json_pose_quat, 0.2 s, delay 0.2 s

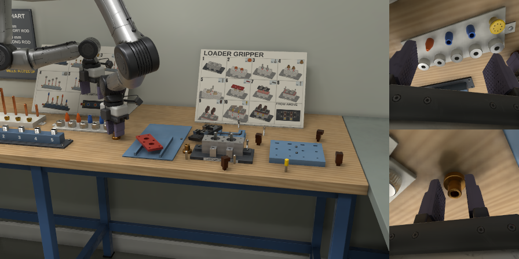R 146 -196 28, 0 0 -100, -1 -100 0, 31. L 200 -11 125, 0 0 -100, 0 -100 0, 94. Base. Camera -745 -1335 573, 71 61 -36, 65 -76 0
{"right": {"position": [0.146, -0.196, 0.028], "rotation": [0.001, -1.000, 0.005, 0.000], "gripper": 0.031}, "left": {"position": [0.200, -0.011, 0.125], "rotation": [0.000, -1.000, 0.000, 0.000], "gripper": 0.094}, "base": [0.000, 0.000, 0.000]}

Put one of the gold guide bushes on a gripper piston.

{"right": {"gripper": 0.000}}
